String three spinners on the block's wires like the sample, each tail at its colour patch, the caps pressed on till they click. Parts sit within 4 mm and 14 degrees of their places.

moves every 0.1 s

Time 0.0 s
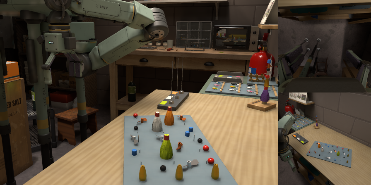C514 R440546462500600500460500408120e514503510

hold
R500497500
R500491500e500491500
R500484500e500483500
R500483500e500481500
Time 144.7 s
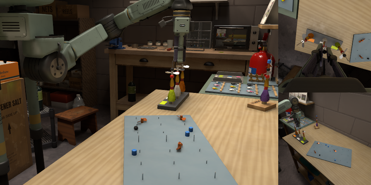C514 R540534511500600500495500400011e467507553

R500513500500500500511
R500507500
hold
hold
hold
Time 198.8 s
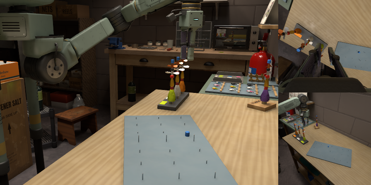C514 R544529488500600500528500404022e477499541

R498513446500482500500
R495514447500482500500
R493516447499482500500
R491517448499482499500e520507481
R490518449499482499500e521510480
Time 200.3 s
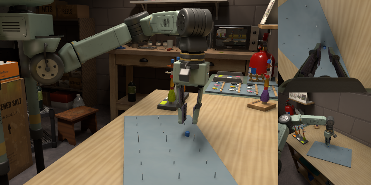C514 R535562424500600500592500461022e501505507

R500506500499499500500
hold
hold
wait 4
R500508500
R500516500
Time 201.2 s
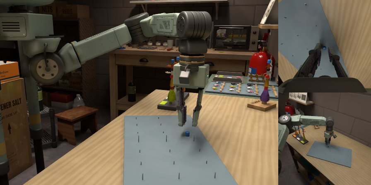C514 R535565424500600500592500462022e501506508

R500518500
R500513500500500500478
R500508500
hold
hold
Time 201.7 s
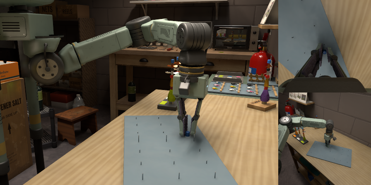C514 R535571424500600500592500462012e502509508

hold
hold
hold
R500491502
R500480505
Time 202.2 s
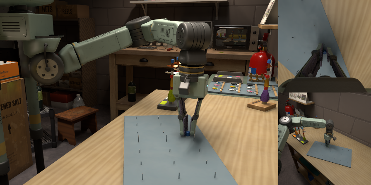C514 R535571424500600500592500462011e502509508

R502468517500503500500
R505463529500506500500
R507462540500511500500
R509466545501514501500
R511470548501517501500
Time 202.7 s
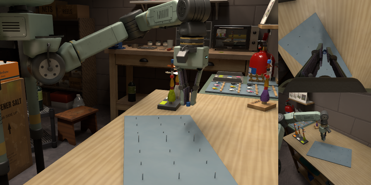C514 R537552439500600499586499449011e495503519

R512473548501518500500
R512475550501519500500
R513476552500520500500
R513478553500520500500
R513480552501519500500
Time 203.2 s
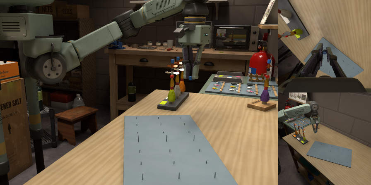C514 R544539465500600499564499423011e487503532

R513481553501519500500
R512482554501519500500
R510483554501520500500
R508484554501520500500
R506485555501519500500e482492513
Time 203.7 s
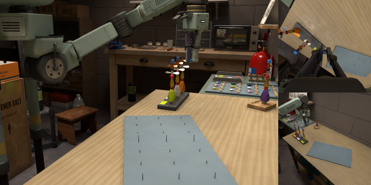C514 R549529493500600500534500406011e481504540

R503486556500519500500e479487513
R500488555500519500500e480492513
R497492555501519499500
R495497549501516499500
R493501540501512500500
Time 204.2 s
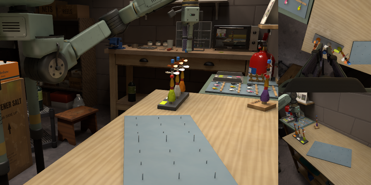C514 R549524522500600500502500400011e471502548

R495506527
R497509514500503500500
R499507505
R500503501500500500500
hold
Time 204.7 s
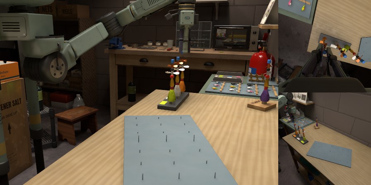C514 R547527529500600500496500400011e468504551

hold
hold
R500500500
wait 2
R500504500
R500507501
R500509501
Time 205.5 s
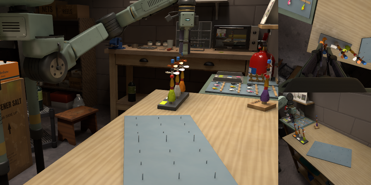C514 R547529530500600500496500400011e468505551

R500508500
R500508500
R500508500
hold
hold
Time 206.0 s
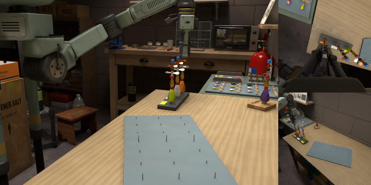C514 R547531530501600500496500400011e468507552

R500503500
R500500500
R500498500
hold
R500497500
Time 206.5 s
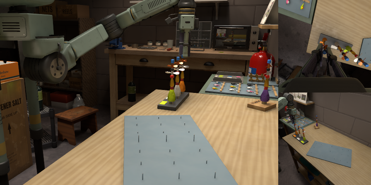C514 R547531530500600500496500400011e468506552

hold
hold
R500497500500500500511
hold
hold
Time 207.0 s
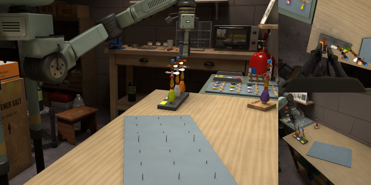C514 R547530530500600500496500400018e468506552

hold
hold
hold
R499496500500500500538
R499489500
R494482498
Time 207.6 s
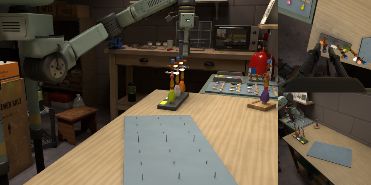C514 R547528530500600500496500400027e468505551

R484479494
R474480490e482487505
R467484488e476488508
R466488488e475490509
R469491489e479493508
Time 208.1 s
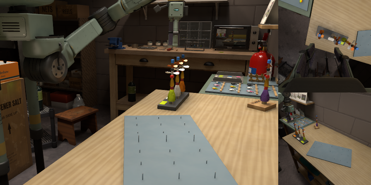C514 R536520525501600500496500400060e459499554

R475493491e483494505
R483496493
R491498496
R496499499
hold
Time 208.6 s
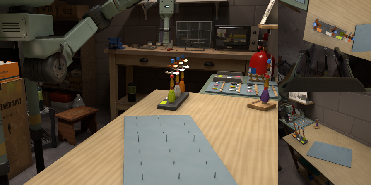C514 R526517522500600500496500400060e453498556

R500500500
hold
hold
hold
hold
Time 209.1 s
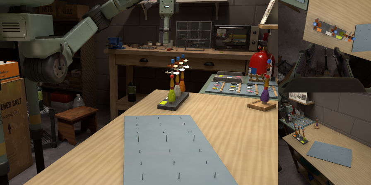C514 R526517522500600500496500400060e454498555

hold
hold
hold
hold
hold
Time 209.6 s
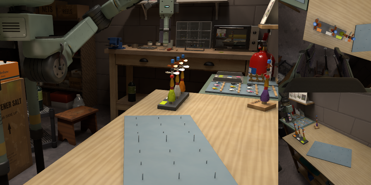C514 R526517522500600500496500400060e454498555

done
